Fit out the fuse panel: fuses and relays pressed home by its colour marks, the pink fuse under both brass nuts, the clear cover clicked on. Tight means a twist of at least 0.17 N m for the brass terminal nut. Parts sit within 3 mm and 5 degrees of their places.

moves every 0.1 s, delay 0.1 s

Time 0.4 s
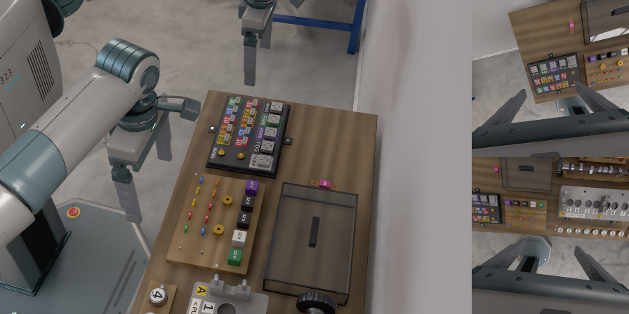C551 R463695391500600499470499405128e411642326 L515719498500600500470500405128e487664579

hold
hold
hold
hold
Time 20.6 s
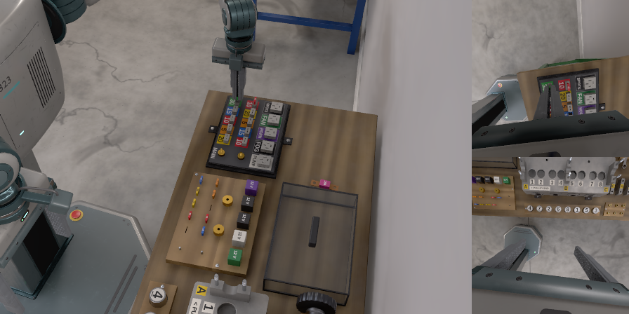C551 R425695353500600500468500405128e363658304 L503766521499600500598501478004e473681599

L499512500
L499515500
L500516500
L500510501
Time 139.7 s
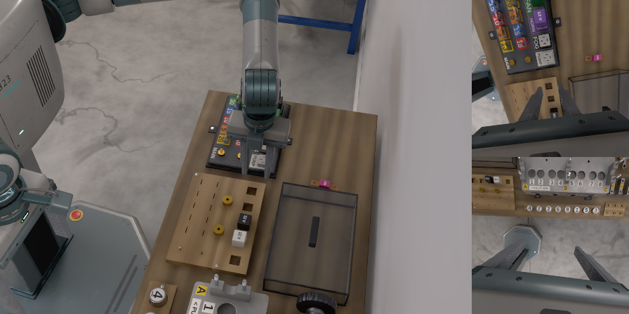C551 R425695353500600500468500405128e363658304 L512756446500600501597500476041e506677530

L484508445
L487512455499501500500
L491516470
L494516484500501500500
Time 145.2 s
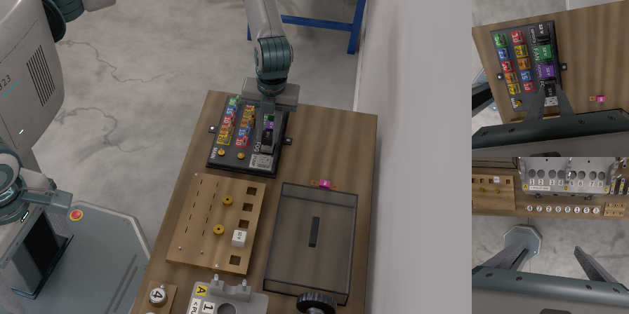C551 R425695353500600500468500405128e363658304 L521761480500600501598500478027e499681561

L501503501
L500503501
L499505501
L499507501
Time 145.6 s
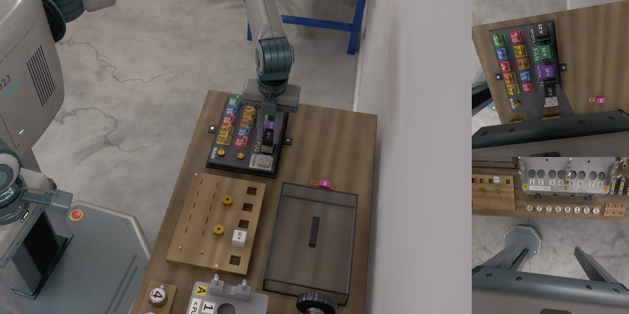C551 R425695353500600500468500405128e363658304 L522762480500600501598500479027e499681561

L499508500
L499510501
hold
hold
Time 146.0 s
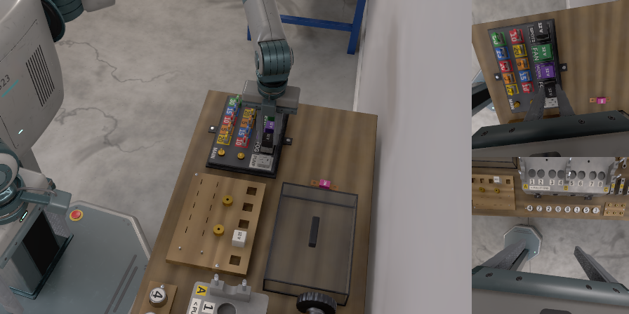C551 R424695353500600500468500405128e363658304 L521764480500600501598500479027e499682561

hold
L500511501
L500515501e501505498
L500520501e501506498
L500523502
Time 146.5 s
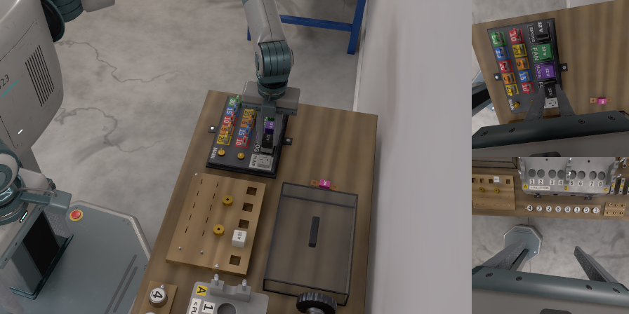C551 R424695353500600500468500405128e363658304 L521764480500600501598500479027e499682560

L500522502
L500518502
L500514502
L500508502
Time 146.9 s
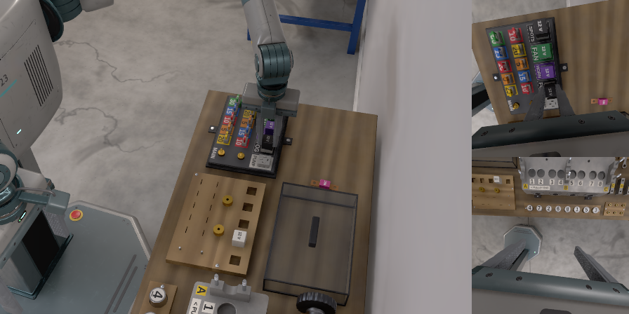C551 R424695353500600500468500405128e363658304 L521765480500600501598500479027e500682560

L500502502
L500498501
L500497501
L500496501
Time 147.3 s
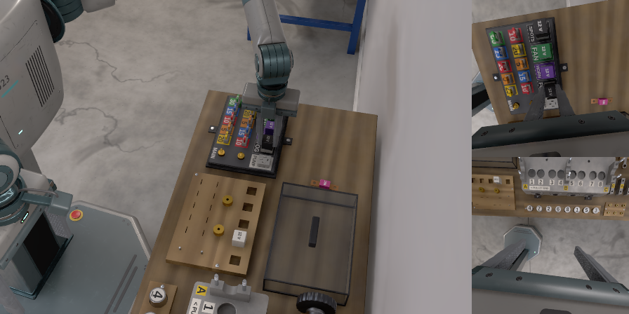C551 R425695353500600500468500405128e363658304 L521765480500600501598500479027e499682560

hold
hold
L500498501499500500500
L500499501499500500510
L500500501
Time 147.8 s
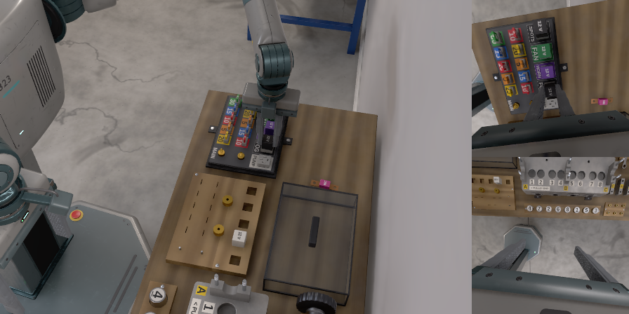C551 R425695353500600500468500405128e363658304 L521765480500600501598500479027e499682561

hold
hold
L499499500
L499493500
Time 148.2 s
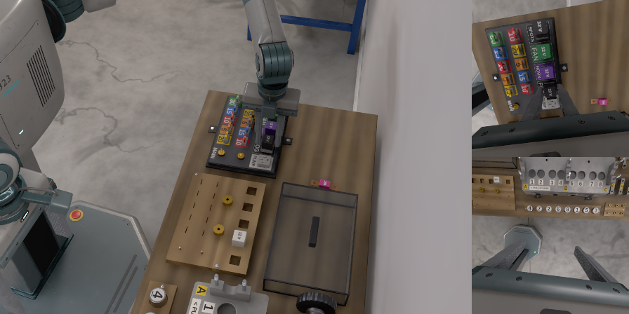C551 R425695353500600500468500405128e363658304 L522765480500600500598500479037e499682561

L498485499
L496477490
L493473478
L489477461
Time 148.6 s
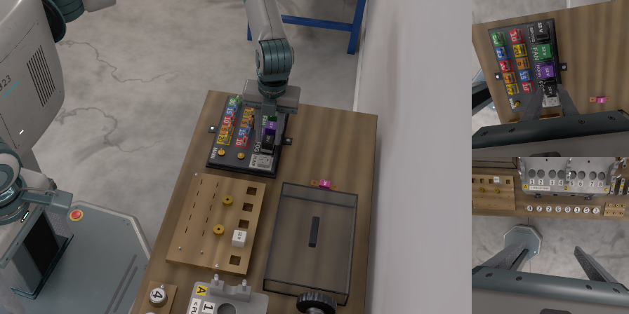C551 R425695353500600500468500405128e363658304 L521762479500600500598500479037e499681561

L485484447
L482491438e515495444
L481495434e514497437
L480498433e511497437
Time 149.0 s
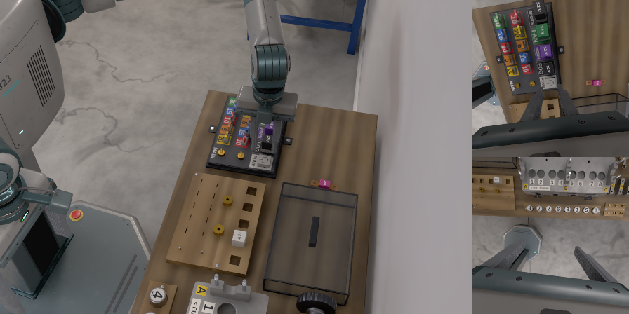C551 R425695353500600500468500405128e363658304 L518756465500600500598500479037e503678548

L480499433499500500500
L480499434
L481499434
L481500433
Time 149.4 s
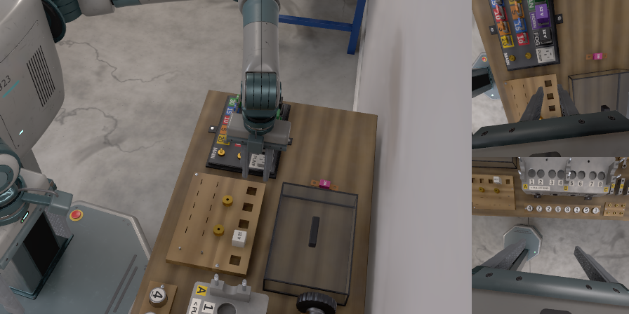C551 R425695353500600500468500405128e363658304 L512756444500600500598500479037e506677528

L481501434
L481506437
L483512443
L487521459
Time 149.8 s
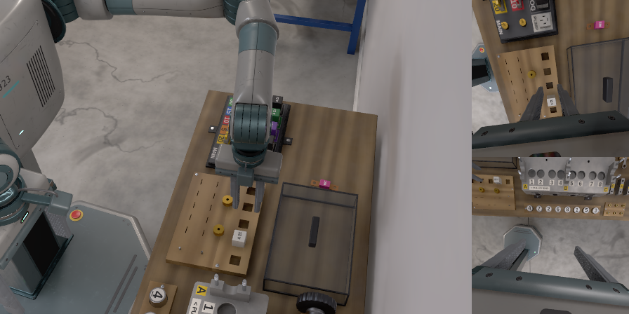C551 R425695353500600500468500405128e363658304 L506756422500600500598500479037e506679507

L492528476
L496528491
L498523498
L499514500
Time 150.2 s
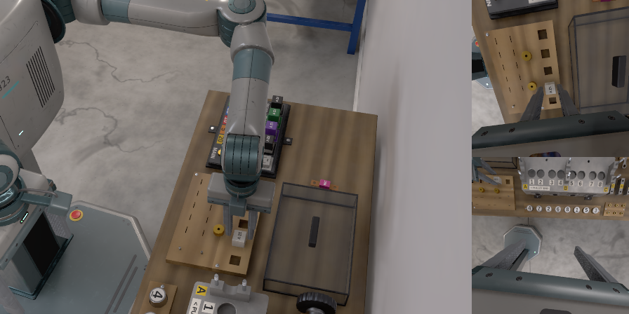C551 R425695353500600500468500405128e363658304 L503764412500600500598500479037e504684496

hold
hold
hold
hold
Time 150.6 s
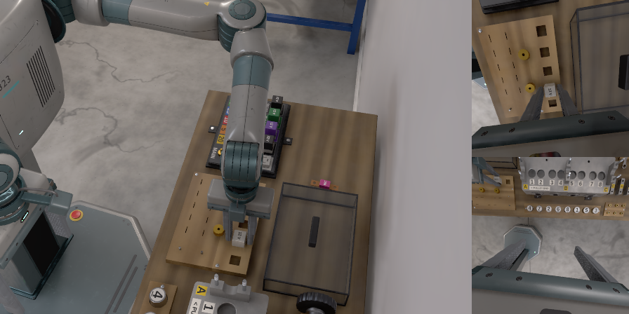C551 R425695353500600500468500405128e363658304 L503768411500600500598500479037e504686496

hold
L500499501500500500463
hold
L499499501
hold
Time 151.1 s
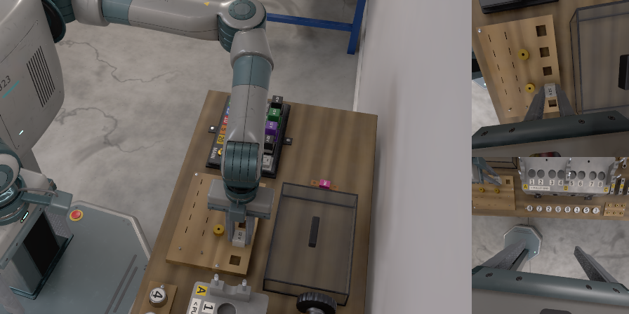C551 R425695353500600500468500405128e363658304 L503768411500600500598500479027e504686496

L499495502
L499489502
L500477502
L500464504e500476502
Re501500500 L503459515e503474514
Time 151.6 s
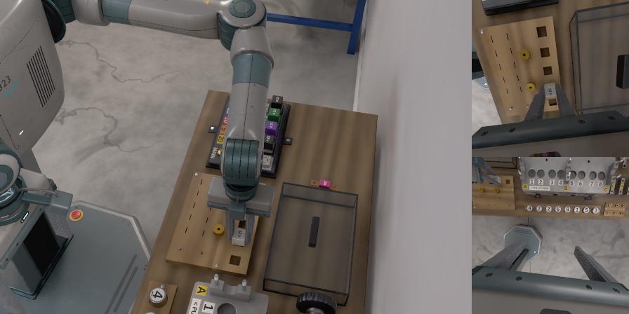C551 R425695353500600500468500405128e363658304 L503765411500600500598500479027e504685496

L509464534e506478532
L514474552e508486549
L517486563e507491560
L518494568
